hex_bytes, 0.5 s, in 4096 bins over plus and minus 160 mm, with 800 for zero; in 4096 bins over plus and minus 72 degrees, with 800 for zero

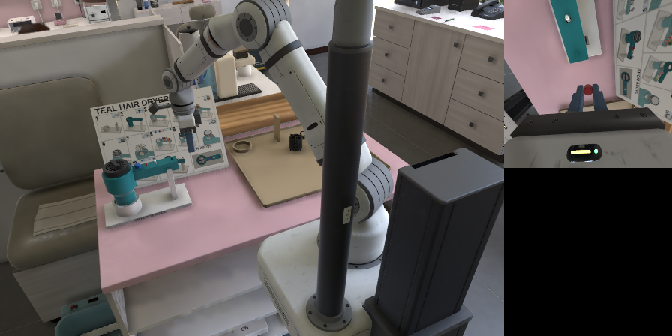R -231 593 1018, 1 100 -1, -24 1 97, 17. Base. Camera 771, -4 56 83, 100 6 0

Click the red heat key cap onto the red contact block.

D7671661D807801762FFF800800800
